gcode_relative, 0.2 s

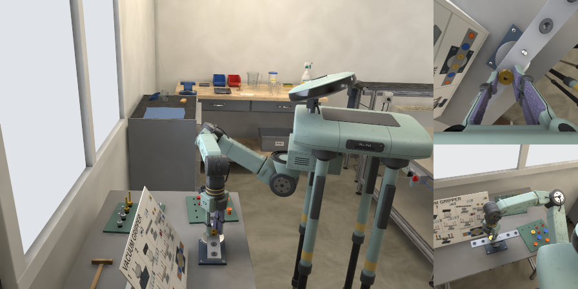R 450 337 121, 0 0 -100, -62 -78 0, 28. Base. Camera 232 1404 860, 19 -91 -36, -98 -21 4

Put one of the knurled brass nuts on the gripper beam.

G91 G1 X-0.4 Y0.2 Z0.0 A0.0 B0.1 C-1.1 S0.0
